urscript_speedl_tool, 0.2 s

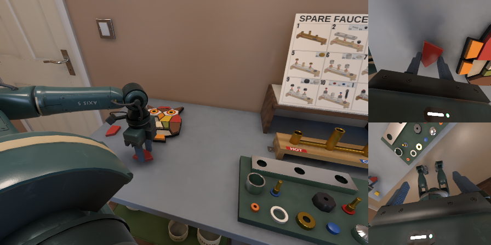R 259 84 105, 0 100 0, 71 0 -71, 110. L -131 409 414, 1 100 0, 31 0 95, 41. Base. Head 45 34. Camera 436, 0 57 82, 100 0 0

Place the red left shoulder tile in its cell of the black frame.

speedl(in_tool([0.000, 0.000, 0.000, 0.00, 0.00, 0.00]), a=5) # right
rq_move(0) # right
speedl(in_tool([0.032, 0.057, -0.097, -0.01, 0.00, -0.54]), a=5) # left
rq_move(169) # left
set_base([0.000, 0.000, 0.00])
set_head([0.00, 0.00])
